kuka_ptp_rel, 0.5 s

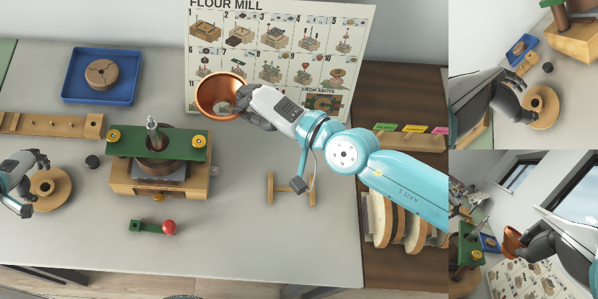R joints 95 65 -108 116 -56 1 141, 494 -142 277, 36 49 -79, 51 61 61, 0, tips 14 38 124, 24 51 125, 6 52 125. L joints 65 72 -99 124 20 -52 80, 401 301 67, 0 0 -100, -100 1 0, 59, tips 15 -9 124, 24 -84 125, 7 -84 126. Torso joints 408. Base. Camera 119 -123 918, 42 1 -91, 6 -100 2

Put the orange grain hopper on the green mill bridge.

R: PTP_REL {A1 -2.97, A2 -9.73, A3 13.52, A4 -3.80, A5 3.72, A6 12.82, A7 -0.39}
L: PTP_REL {A1 -0.10, A2 -0.09, A3 -0.04, A4 -0.18, A5 -0.10, A6 0.12, A7 0.06}
L: GRIP(60.1)
SET_torso({t1 0.8})
